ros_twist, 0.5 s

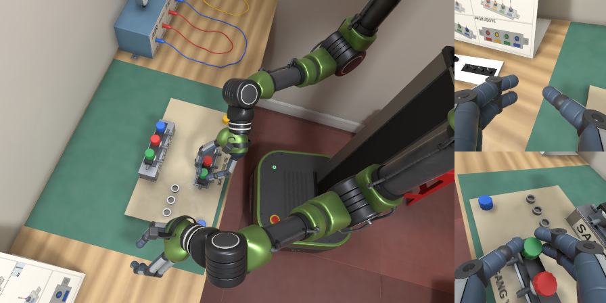R 507 174 75, 56 56 -61, 81 -52 27, 17, tips 0 -16 145, 12 14 146, -12 21 147. L 631 406 139, 72 25 -64, 14 -97 -21, 30, tips 0 24 146, 12 -23 146, -12 -23 147. Camera 519 484 880, -8 -42 -90, -99 -6 11

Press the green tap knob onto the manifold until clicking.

right_twist: {linear: {x: 0.001, y: -0.001, z: -0.015}, angular: {x: 0.00, y: 0.00, z: 0.00}}
right_gripper: {position: 0.002}
right_thumb: {thumb_x: 0.000, thumb_y: 0.000, thumb_z: 0.000}
right_index: {index_x: 0.000, index_y: 0.000, index_z: 0.000}
right_middle: {middle_x: 0.000, middle_y: 0.000, middle_z: 0.000}
left_twist: {linear: {x: 0.000, y: 0.000, z: 0.000}, angular: {x: 0.00, y: 0.00, z: 0.00}}
left_gripper: {position: 0.029}
left_thumb: {thumb_x: 0.000, thumb_y: 0.000, thumb_z: 0.000}
left_index: {index_x: 0.000, index_y: 0.000, index_z: 0.000}
left_middle: {middle_x: 0.000, middle_y: 0.000, middle_z: 0.000}
